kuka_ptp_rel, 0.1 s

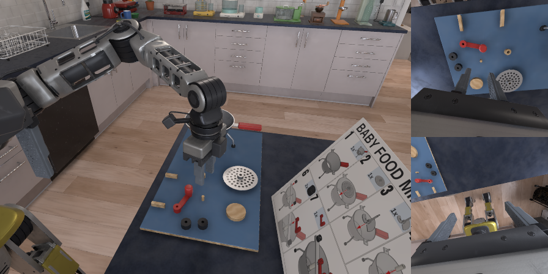R joints 140 28 -99 99 -44 98 -109, 331 -80 1222, 0 0 -100, 0 -100 0, 110. L joints 119 39 -122 87 113 -80 21, 496 228 1020, 0 1 -100, 33 94 1, 38. Torso joints 414. Base. Camera 574 -219 1438, -14 81 -57, 98 18 2

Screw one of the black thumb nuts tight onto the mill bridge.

L: PTP_REL {A1 -1.19, A2 -2.76, A3 -0.29, A4 -0.51, A5 0.20, A6 2.00, A7 6.43}
